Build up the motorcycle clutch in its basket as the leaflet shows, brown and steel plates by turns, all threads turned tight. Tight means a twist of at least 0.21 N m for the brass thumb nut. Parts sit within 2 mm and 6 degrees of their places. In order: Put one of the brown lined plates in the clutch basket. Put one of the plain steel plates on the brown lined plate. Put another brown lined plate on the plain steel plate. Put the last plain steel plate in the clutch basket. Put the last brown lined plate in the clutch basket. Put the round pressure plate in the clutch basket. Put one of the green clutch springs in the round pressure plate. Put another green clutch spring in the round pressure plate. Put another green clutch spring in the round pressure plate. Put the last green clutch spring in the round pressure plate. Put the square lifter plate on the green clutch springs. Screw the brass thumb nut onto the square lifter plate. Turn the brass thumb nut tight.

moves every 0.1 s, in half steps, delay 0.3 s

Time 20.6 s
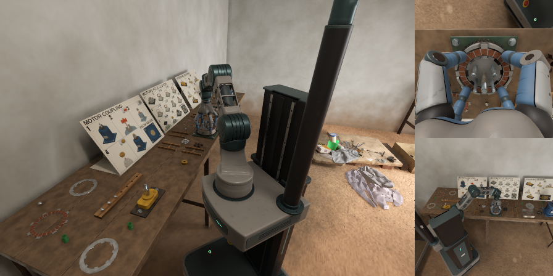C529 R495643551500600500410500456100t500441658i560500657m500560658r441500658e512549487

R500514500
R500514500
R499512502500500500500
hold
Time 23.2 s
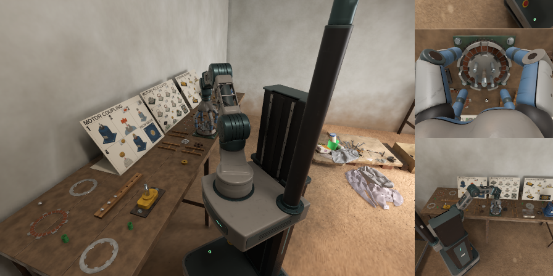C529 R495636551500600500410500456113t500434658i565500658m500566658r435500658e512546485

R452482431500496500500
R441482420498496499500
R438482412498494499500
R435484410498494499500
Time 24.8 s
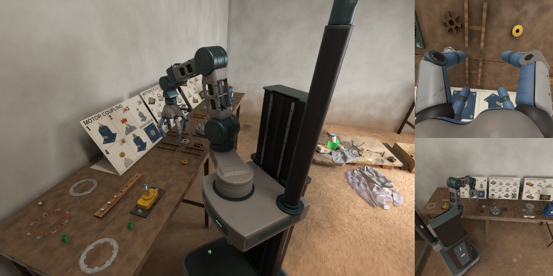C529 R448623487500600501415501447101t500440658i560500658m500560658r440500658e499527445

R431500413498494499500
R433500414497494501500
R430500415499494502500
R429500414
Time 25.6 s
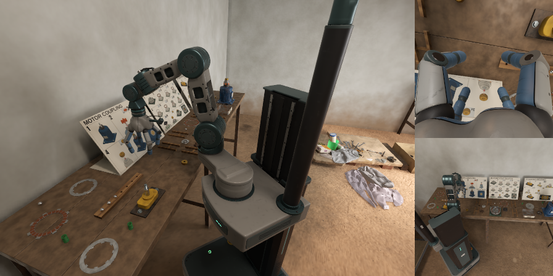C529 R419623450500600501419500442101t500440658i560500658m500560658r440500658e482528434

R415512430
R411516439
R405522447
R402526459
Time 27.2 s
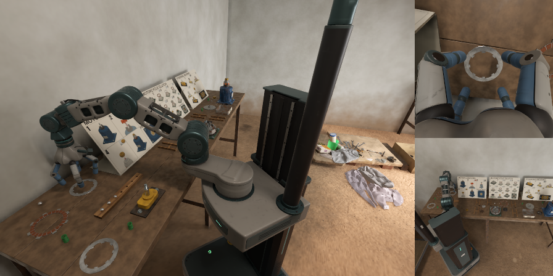C529 R359640420500600500418501443101t500440658i560500658m500560658r440500658e428558418

R500510500
R500522500
R501536503
R501544503
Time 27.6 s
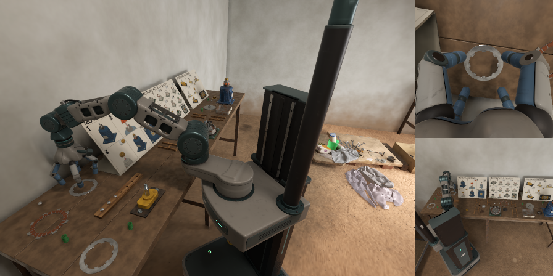C529 R359641420500600500418500443101t500440658i560500658m500560658r440500658e428558418

R502540501
R500532500
R498522499
R500514500
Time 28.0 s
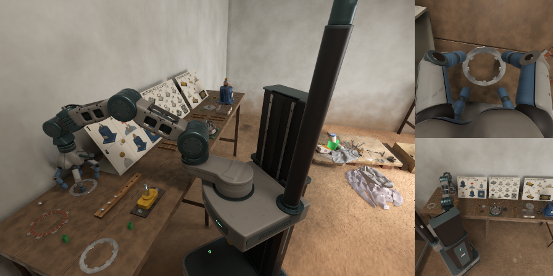C529 R359648421500600500418500443101t500440658i560500658m500560658r440500658e427560418

hold
Rm500499500
hold
Rt500512500i488500500m500488500r511500500
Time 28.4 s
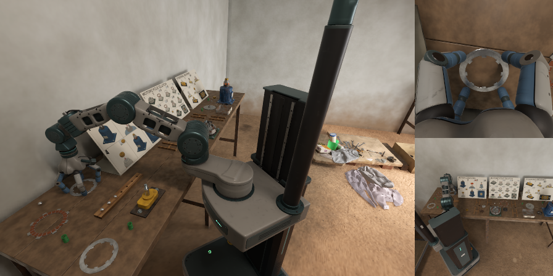C529 R359652421500600500418500443101t500440658i559500658m500560658r440500658e426562418

hold
Rt500512500i488500500m500488500r512500500
Rt500502499i496500499m500496499r505500499
Rt500507499i489500498m500489498r510500498
Rt500512497i481500496m500481496r518500496
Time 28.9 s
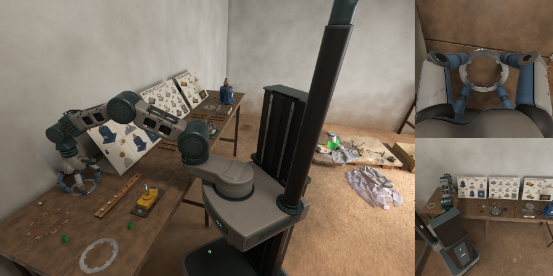C529 R359652421500600500418500443086t500448658i553500658m500553658r446500658e426562418

R500504500t500513498i480500496m500480496r519500496
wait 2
R500494500
R500480500
R505458498500502500500
R516442498
R538436497500506500500
R562434499500508500500
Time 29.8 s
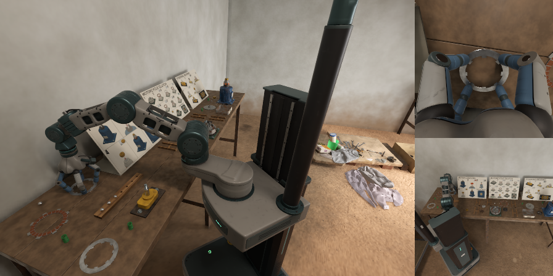C529 R359649421500600500418500443085t500448658i552500658m500552658r448500658e427559418

R582436501500510500500
R593442508499512497500e584434522
R599452519499516497500
R599460533499516497500
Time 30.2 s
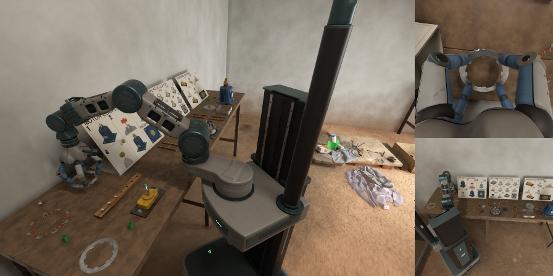C529 R368636420499600500415499447085t500448658i552500658m500552658r448500658e440545419

R596468545499516497500
R592474554499518497500
R587482567499518497500
R583488574499516497500
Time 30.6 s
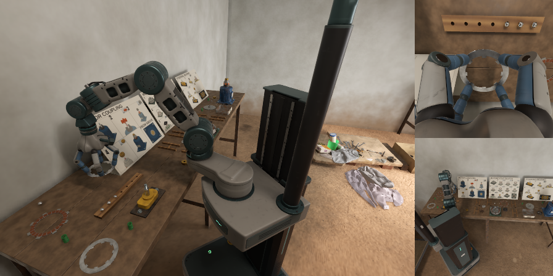C529 R389626425499600500410499457085t500448658i552500658m500552658r448500658e459534425

R579492579501516498500
R576496581501516498500
R572498584501516498500
R570498585498516499500
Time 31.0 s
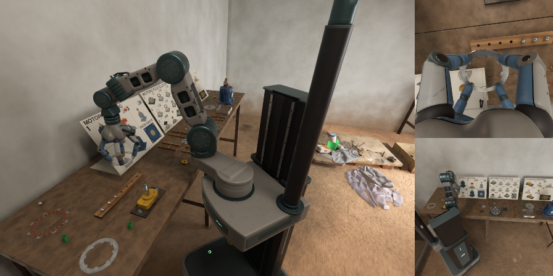C529 R407623440500600500405500468085t500448658i552500658m500552658r448500658e475529431

R570498585500516500500e549498533
R571500586501516498500
R569500587501514498500
R569502587500514500500
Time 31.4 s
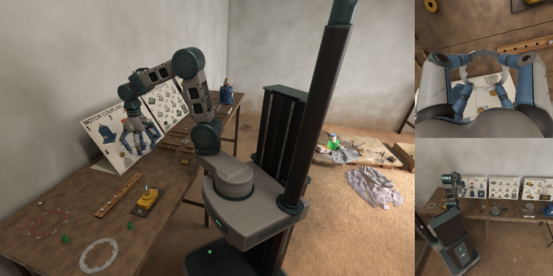C529 R422623458499600500402499480085t500448658i552500658m500552658r448500658e486528438

R569502587500514500500
R570500585500514500500
R568500584501514498500
R569500587501514498500
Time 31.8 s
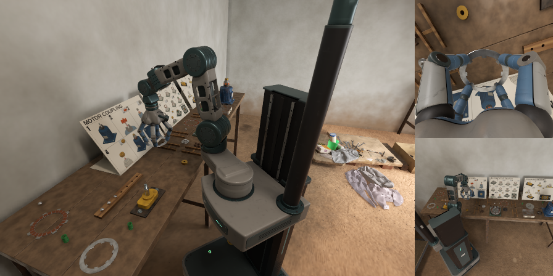C529 R437623476500600500400500491085t500448658i552500658m500552658r448500658e494527443

R569502587500514500500
R569502587502514501500
R567500586503514499500
R567500586501514498500
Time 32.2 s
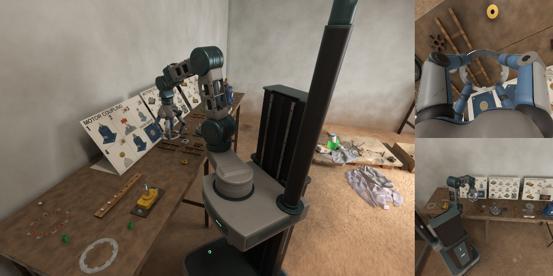C529 R451623495500600499400500501085t500448658i552500658m500552658r448500658e499528450

R569502587500514500500e522514549
R569500587502514501500e526516551
R570500585502516501500
R567500586503516499500
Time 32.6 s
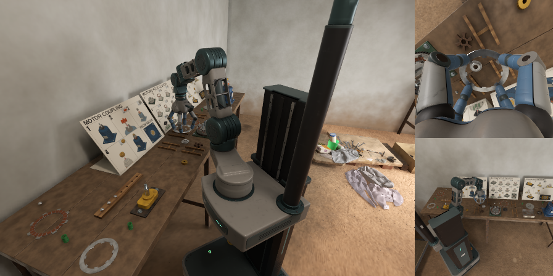C529 R465623513500600499401500511085t500448658i552500658m500552658r448500658e503531459

R567502586503514499500
R564502583500514500500
R558502576500512500500
R550504566502512501500
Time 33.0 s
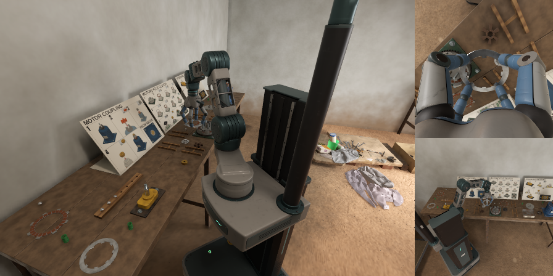C529 R480624532500600500402500522085t500448658i552500658m500552658r448500658e507535471

R538506552503510499500
R530510537503506499500
R517526521
R506544507
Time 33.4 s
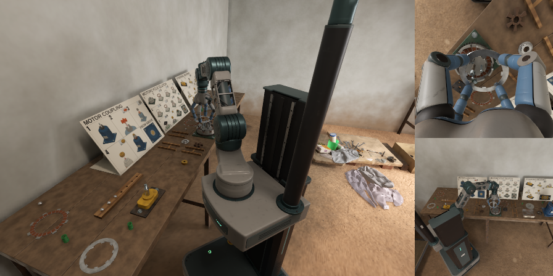C529 R492624547500600499405500531085t500448658i552500658m500552658r448500658e510542481

R500552500
R498550499
R500538500
R500524500
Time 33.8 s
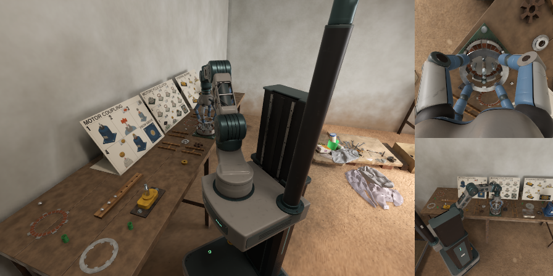C529 R495631551500600500405500532085t500448658i552500658m500552658r448500658e510545484

hold
R500502500
hold
hold
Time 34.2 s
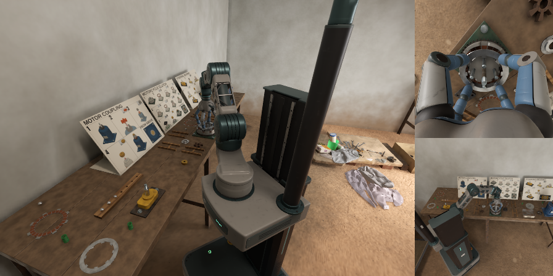C529 R495639551500600500405500532085t500448658i552500658m500552658r448500658e509547486

hold
R501502498
R501506498
R500506500
R500506500
R500508500
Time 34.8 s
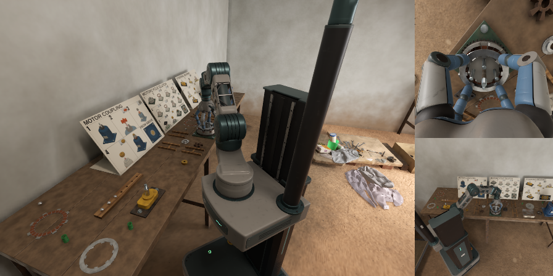C529 R495639551500600500405500532085t500448658i552500658m500552658r448500658e510547486

R500508500
R500508500
R500510500
R501510498
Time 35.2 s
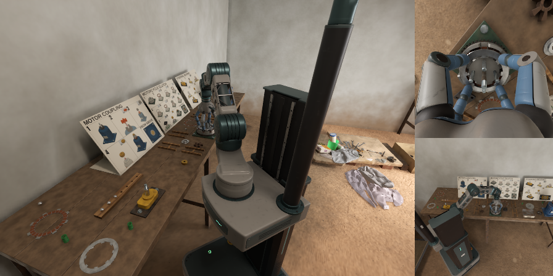C529 R495641551500600500405500532085t500448658i552500658m500552658r448500658e509547486

R500510500
R500508500
R500510500
R500510500
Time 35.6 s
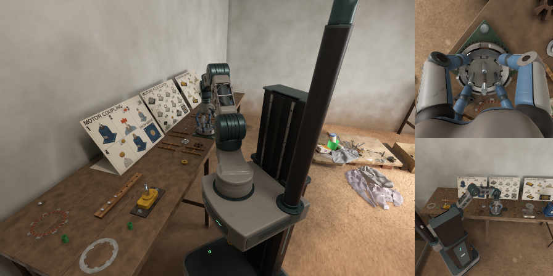C529 R495643551500600500405500532085t500448658i552500658m500552658r448500658e509548487

R500508500
R500504500
hold
hold
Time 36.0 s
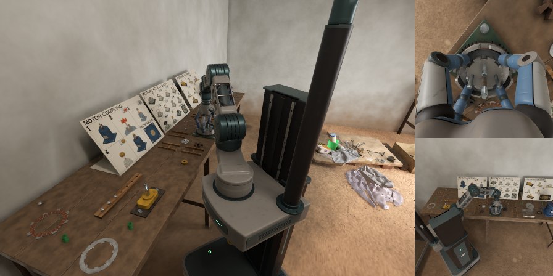C529 R495645551500600500405500532085t500448658i552500658m500552658r448500658e509549488

R500500500
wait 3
Rt500512497i481500496m500481496r518500496
Rt500506499i489500498m500489498r510500498
Rt500498500i500500499m500500499r500500499
Rt500494500i505500500m500505500r494500500
Rt500493500i506500500m500506500
Rt500493500m500507500r493500500
Rt500493500i506500500m500507500r493500500
Ri507500500m500507500r492500500
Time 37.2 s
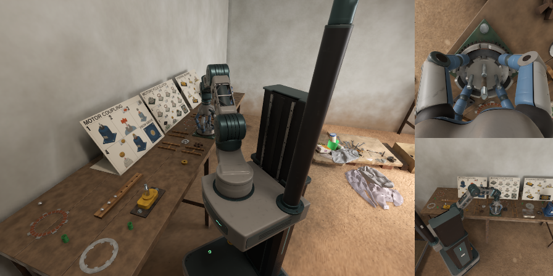C529 R495645551500600500405500532089t500446657i554500657m500553657r447500657e509549487

Rt500493500m500508500
Ri508500500r491500500
R500498500t500493500i512500500m500512500r488500500
R500490500t500494500i513500500m500513500r487500500
R500474500i514500500m500514500r487500500
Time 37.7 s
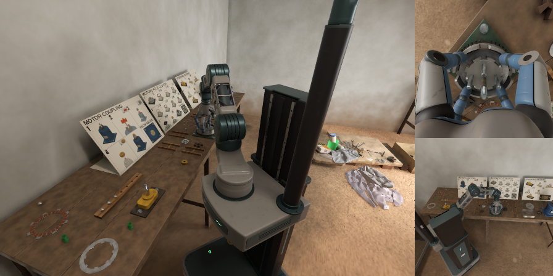C529 R495645551500600500405500532094t500441657i554500657m500554657r446500657e509549487

R500454500i511500500
R499446497t500497500i506500500m500505500
R494450493t500498500i501500500m500501500r501500500
R486464483t500499500i498500500m500498500
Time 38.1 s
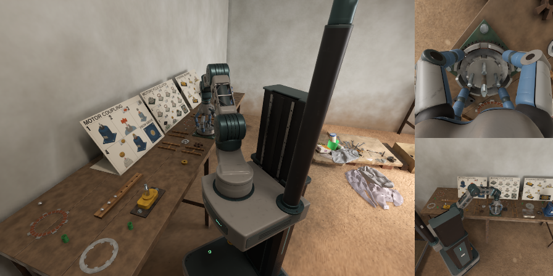C529 R495641551500600500405500532112t500435657i566500657m500566657r433500657e509547486

R471476466498496499500
R455482448500494500500
R443484431500494500500
R434484421498494499500
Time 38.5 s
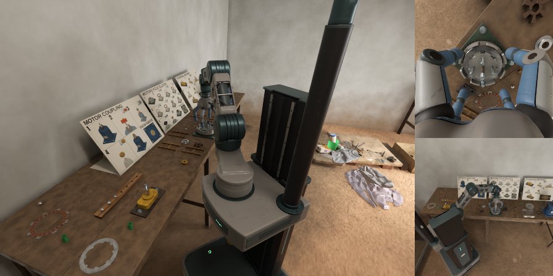C529 R493632549500600500405500532116t500433657i568500657m500568657r432500657e508542481

R430484417498492499500
R429486414497492501500
R429488414499492502500e484476447
R430492415500494500500e485480450
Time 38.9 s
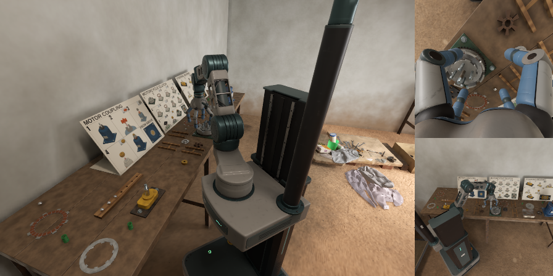C529 R481628534500600501404500527115t500433657i567500657m500567657r433500657e503535469

R431494413498494499500
R429494412498494499500
R429496412497492501500
R429498414497494501500
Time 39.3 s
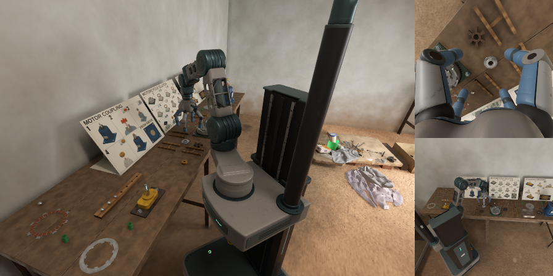C529 R466626516500600501403500522115t500433657i567500657m500567657r433500657e499530458

R430502415498494499500
R430504415500494500500
R431504413500494500500
R431504413
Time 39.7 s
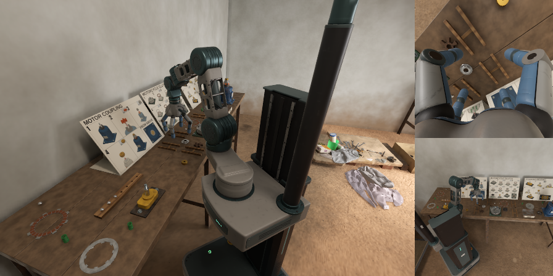C529 R453625499500600500402500518115t500433657i567500657m500567657r433500657e496528450

R429508412497496501500
R429510412497494501500e468502479
R431508413500494500500
R431508413500494500500
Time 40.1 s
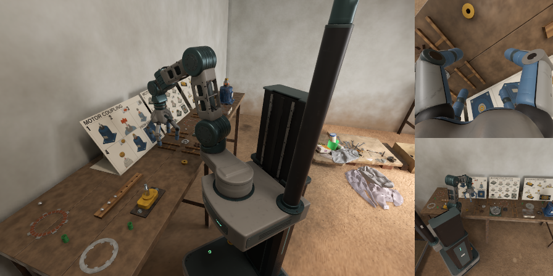C529 R436627478500600501401500515115t500433657i567500657m500567657r433500657e488527441

R429508412499494502500
R431510413499494502500
R430510415500494500500
R429510414500494500500
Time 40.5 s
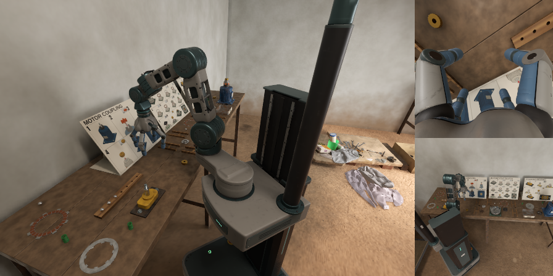C529 R423628462500600501401500511115t500433657i567500657m500567657r433500657e481528437

R430510415
R433510414499496502500
R431510413499494502500
R429510412499494502500
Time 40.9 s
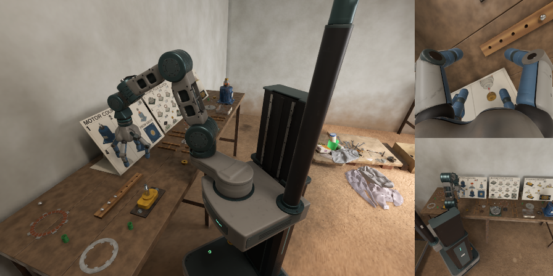C529 R407631441501600501400501507115t500433657i567500657m500567657r433500657e467530428

R430510415500494500500
R430510415500494500500
R430510415499494502500
R431510413499494502500
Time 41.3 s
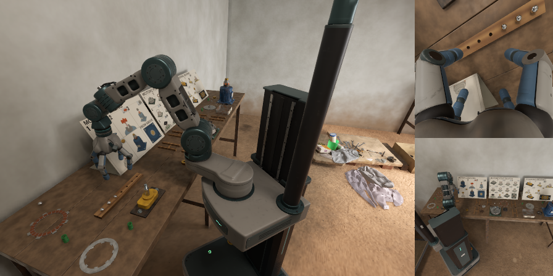C529 R392633422500600500400500503115t500433657i567500657m500567657r433500657e454534419

R431510413499494502500e443540455
R429510414499494502500
R430510417499494502500
R432510416499494502500
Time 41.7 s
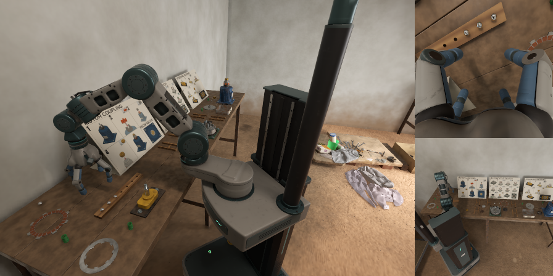C529 R377635404501600500400501499115t500433657i567500657m500567657r433500657e441542409

R437512420
R445512432501496503500
R454510445
R466508459499496502500
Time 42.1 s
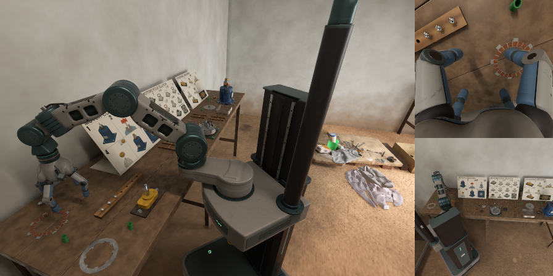C529 R363637386501600500400501495115t500433657i567500657m500567657r433500657e429553397

R478508475
R488506488
R496504494
R499500497
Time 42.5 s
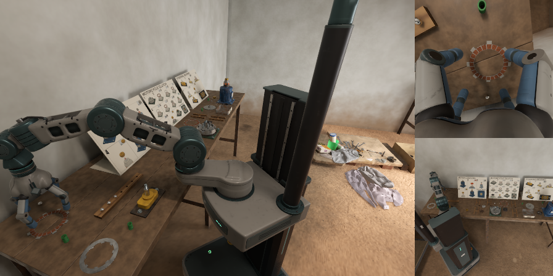C529 R354639375501600500400501492115t500433657i567500657m500567657r433500657e423562389

R500500500
hold
R500504500
R500514500
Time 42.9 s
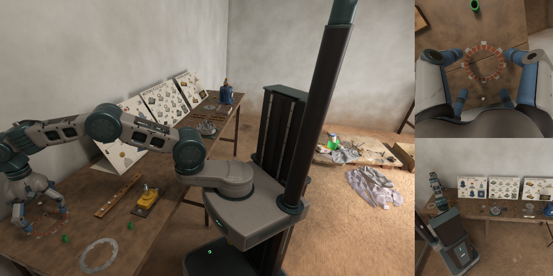C529 R353640374500600500400500492115t500433657i567500657m500567657r433500657e423563389

R500526500
R499538502
R500544500
R500540500
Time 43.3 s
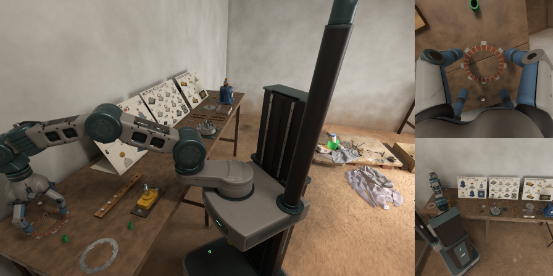C529 R353643374500600500400500492115t500433657i567500657m500567657r433500657e422564389

R500530500
R500518500
R500510500
hold
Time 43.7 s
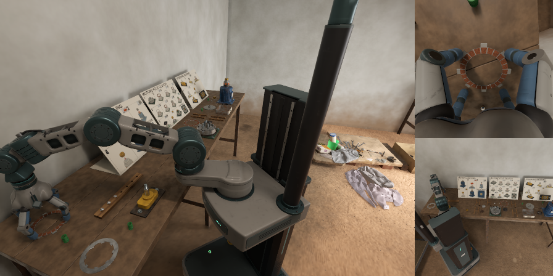C529 R353651374500600500400500492115t500433657i567500657m500567657r433500657e421566389

R500502500
Rt500510500i490500500m500490500r510500500
Rt500513500i488500500m500488500r512500500
Ri488500500m500488500r512500500
Rt500504500i494500500m500494500r506500500
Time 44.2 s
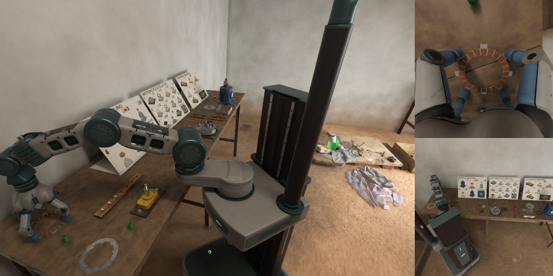C529 R353652374500600500400500492114t500433657i567500657m500567657r433500657e421567389

Rt500508499i487500499m500487499r512500499
Rt500513499i479500498m500480498r519500498
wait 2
R500492500
R500480500
R503458503
R509444510
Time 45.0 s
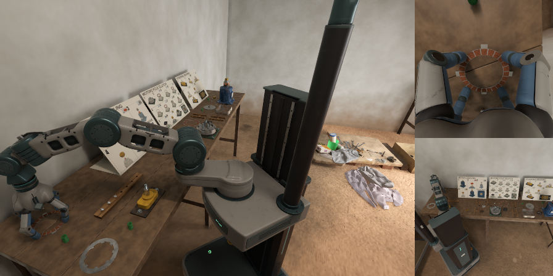C529 R353652374500600500400500492100t500441657i560500657m500560657r441500657e421567389

R524442530500502500500
R541450551500504500500e539440546
R556460571500506500500
R567470582501508498500
